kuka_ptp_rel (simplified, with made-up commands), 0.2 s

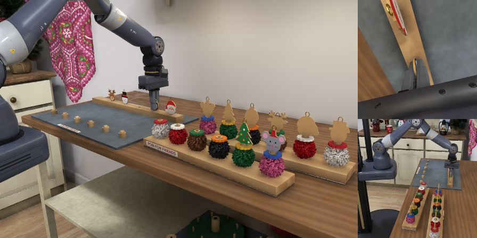R joints 17 59 62 0 60 -91, 603 -169 46, -1 1 -100, -96 29 1, 3. Torso joints 518. Base. Camera -411 -767 348, 86 42 -29, 43 -90 -3

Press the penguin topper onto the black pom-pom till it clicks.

PTP_REL {A1 -0.01, A2 -0.50, A3 -0.01, A4 0.00, A5 0.50, A6 0.01}
GRIP(0.2)
